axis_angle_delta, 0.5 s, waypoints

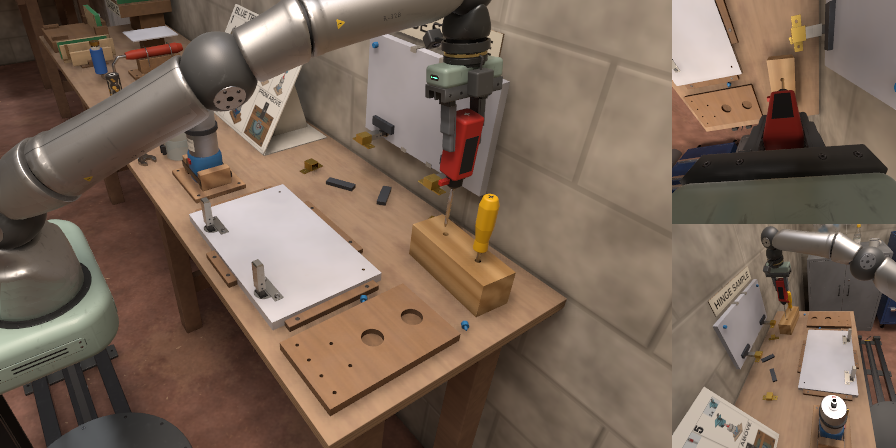R 676 -279 258, 0 -16 -99, 100 -9 1, 42. Camera 90 -778 624, 46 67 -58, 83 -56 1

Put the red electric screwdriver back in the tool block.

position: 0.0 0.0 0.9; rotation: -0.89 0.05 -0.45 0.1; gripper: 3.2
